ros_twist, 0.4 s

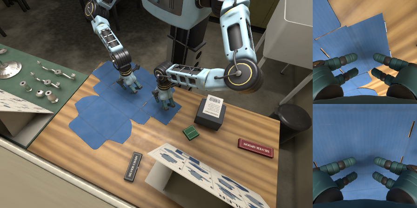R 337 -15 23, -1 9 -100, -8 99 9, 32, tips 19 -24 109, 19 24 109, -19 24 109, -19 -24 109. L 293 181 37, 7 8 -99, 30 95 10, 28, tips 19 23 109, 19 -21 109, -19 -21 109, -19 21 109. Base. Camera 662 478 776, -40 -37 -84, -69 73 0

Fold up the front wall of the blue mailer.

right_twist: {linear: {x: 0.000, y: 0.000, z: 0.000}, angular: {x: 0.00, y: 0.00, z: 0.00}}
right_gripper: {position: 0.033}
right_thumb: {thumb_x: 0.000, thumb_y: 0.000, thumb_z: 0.000}
right_index: {index_x: 0.000, index_y: 0.000, index_z: 0.000}
right_middle: {middle_x: 0.000, middle_y: 0.000, middle_z: 0.000}
right_ring: {ring_x: 0.000, ring_y: 0.000, ring_z: 0.000}
left_twist: {linear: {x: -0.100, y: -0.079, z: 0.009}, angular: {x: 0.15, y: -0.18, z: -0.67}}
left_gripper: {position: 0.035}
left_thumb: {thumb_x: 0.000, thumb_y: 0.000, thumb_z: 0.000}
left_index: {index_x: 0.000, index_y: 0.000, index_z: 0.000}
left_middle: {middle_x: 0.000, middle_y: 0.000, middle_z: 0.000}
left_ring: {ring_x: 0.000, ring_y: 0.000, ring_z: 0.000}
cmd_vel: {linear: {x: 0.000, y: 0.000}, angular: {z: 0.000}}
